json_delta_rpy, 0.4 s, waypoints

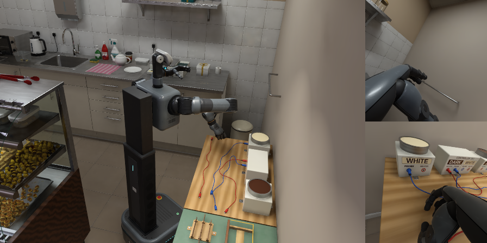R 514 -175 63, 35 10 -93, -12 -98 -15, 13, tips 17 26 107, 26 67 109, 6 44 75, -13 40 67. L 548 270 443, 30 -93 -22, -89 -19 -42, 96, tips 17 13 122, 29 -106 123, 6 -107 125, -18 -107 121. Base. Camera -1001 -1312 1254, 61 62 -49, 73 -68 3

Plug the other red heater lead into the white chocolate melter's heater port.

{"right": {"position": {"x": -28.4, "y": 51.0, "z": -37.9}, "rotation": {"roll": -5.9, "pitch": 5.6, "yaw": 23.5}, "thumb": {"thumb_x": -0.2, "thumb_y": 0.1, "thumb_z": 0.7}, "index": {"index_x": 0.0, "index_y": 0.5, "index_z": -0.1}, "middle": {"middle_x": 0.0, "middle_y": 0.0, "middle_z": -0.3}, "ring": {"ring_x": -0.1, "ring_y": 0.0, "ring_z": 0.1}}, "left": {"position": {"x": 0.0, "y": -0.1, "z": 0.1}}, "base": {"forward": -0.1, "left": 0.0, "turn_left": 0.0}}
